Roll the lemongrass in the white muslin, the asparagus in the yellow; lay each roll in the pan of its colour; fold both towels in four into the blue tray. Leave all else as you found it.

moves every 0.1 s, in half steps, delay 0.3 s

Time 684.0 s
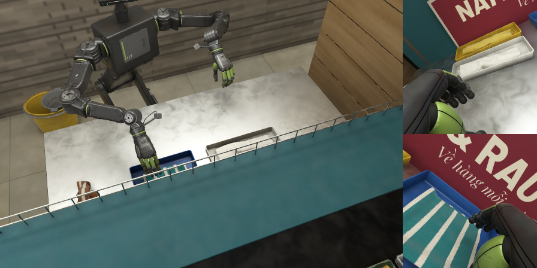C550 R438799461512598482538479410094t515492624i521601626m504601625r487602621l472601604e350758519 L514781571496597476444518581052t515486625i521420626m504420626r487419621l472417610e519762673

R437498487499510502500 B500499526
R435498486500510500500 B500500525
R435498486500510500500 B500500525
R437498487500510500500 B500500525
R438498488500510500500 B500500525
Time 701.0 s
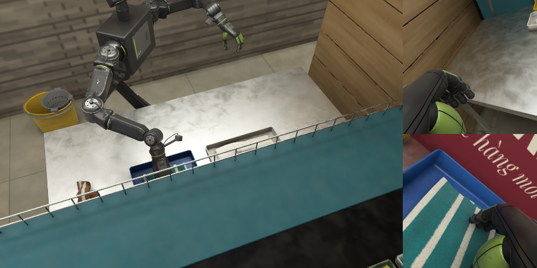C550 R453818450500600500532500405094t515492624i521601626m504601626r487602621l472601604e375760507 L533781635507597477413517546052t515486625i521420626m504420626r487419621l472417610e489762730

Rt500511502i499497501m500498500l500498501
R499500502t500515502i499495501m500496500
R499498502
hold
Rt500501499r500498500l500499501
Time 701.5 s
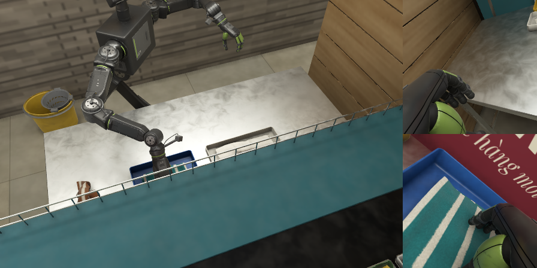C550 R453818450501600499532499405081t515503627i521597627m504599626r487598621l472598605e375760507 L533781635507597477413517546052t515486625i521420626m504420626r487419621l472417610e489762730

Rt500496499i500501500
Rt500493499i500503500r500498500l500498501
R501498498t500493499r500498500
R503498490t500494499
R505498487i501503499m500501500
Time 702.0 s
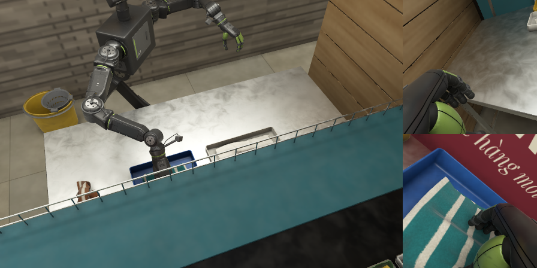C550 R453818450500600500532499405076t515506626i520597627m504598626r487596621l473596607e375760507 L533781635507597477413517546052t515486625i521420626m504420626r487419621l472417610e489762730

R506498485t500497499
R501498489
R499498497
hold
R499498502t500499500
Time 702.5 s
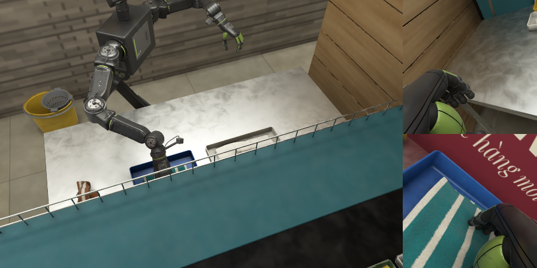C550 R454818447501600500532499405084t515498625i521596627m504598626r487595621l472596607e378761507 L533781635507597477413517546052t515486625i521420626m504420626r487419621l472417610e489762730

R499496502
R498486504
R497472505
R493464510498498499500t501498500i500503498r500504500l500503498
R484464514496494500500t501501500i500505499m500498500r500501500l500501500
R475470514494492499500i500503499m500497500
R472478515495490497500t500504500i500501499m500496500r500497500l500499501
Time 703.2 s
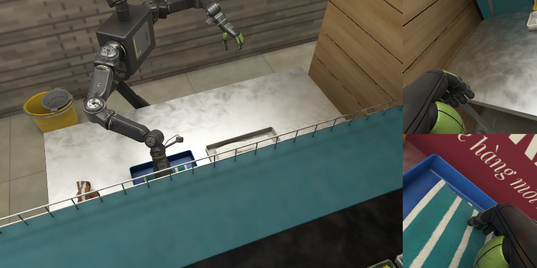C550 R453814447501600499532499405086t515496625i521596627m504598626r487596621l472596607e377760507 L533781635507597477413517546052t515486625i521420626m504420626r487419621l472417610e489762730

R471484517495488497500t500504500i500495499m500496500r500496500l500498501
R471484517495488497500t500505501i500505499m500499500r500499500l500499500
R471484517493490496500t499500500i500507498m500499500r500498500l500499501
R471486517493490496500t500503500i500494499m500495500r500494500l500495502
R471486517495490497500t500501499i500492499
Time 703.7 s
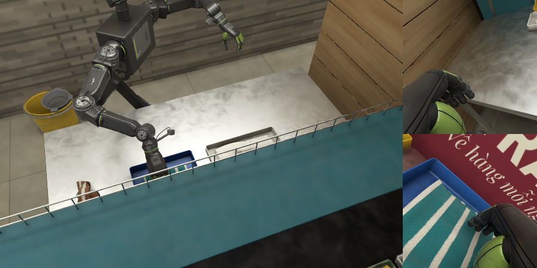C550 R447809450502600494540494409078t515500625i521593627m504594626r487593621l473594607e367757508 L533781635507597477413517546052t515486625i521420626m504420626r487419621l472417610e489762730

R470484514495488497500t500504500i500494499m500494500r500495500l500495501
R472484515495490497500t500508500i500493499m500495500r500495500l500496500
R471486517495490497500t500506500i500494500m500495500r500495500l499496500
R471486517495488497500t500508500i500490500m500495500r500495500l499496500
R469486516495490497500i500496500m500495500r500495500l500495500
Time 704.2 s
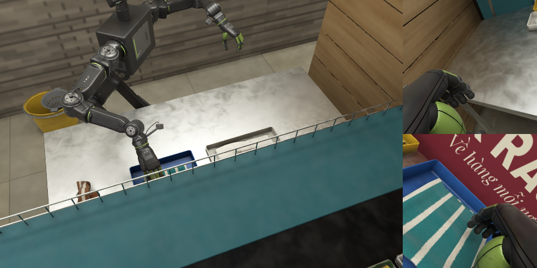C550 R440806454506599489549487414070t515505625i521590626m504587626r487587621l473587609e355755511 L533781635507597477413517546052t515486625i521420626m504420626r487419621l472417610e489762730

R472486515496490495500t500503500i500496500m500495500r500495500l500495500
R475486514496490495500t500503500i500495500m500495500r500495500l500496500
R480488512496492498500t500503500m500495500l500497500
R486490510496494498500t500504500i500496500
R490492506t500505499i500497499m500498499
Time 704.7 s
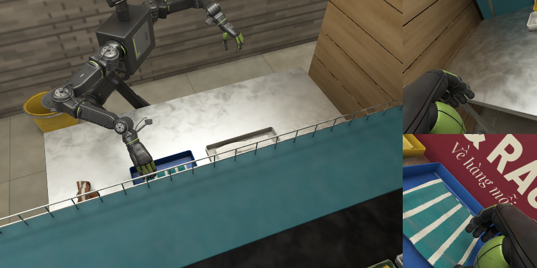C550 R432803457511598484556481419051t515514625i521580626m504579626r487579621l473580609e345751515 L533781635507597477413517546052t515486625i521420626m504420626r487419621l472417610e489762729

Rt500511498i500493499m500496499
Rt500501500i501500500m500499500
Ri500502500m500501500
hold
R501496503m500501500
